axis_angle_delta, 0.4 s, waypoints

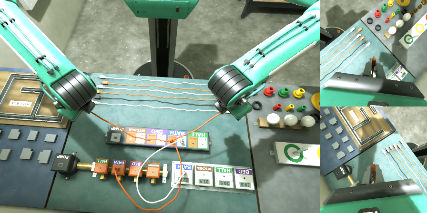R 610 -231 208, -24 -36 -90, -91 41 8, 12. L 583 260 212, -22 36 -91, 80 59 4, 12. Base. Camera 858 50 747, -44 -3 -90, -7 100 0

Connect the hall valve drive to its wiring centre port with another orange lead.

right position: 8.1 2.2 7.9; rotation: 0.95 -0.25 -0.16 22.8; gripper: 0.0
left position: 4.9 -5.4 7.4; rotation: -0.74 -0.50 0.45 24.9; gripper: 0.0
base: 0.0 0.0 0.0
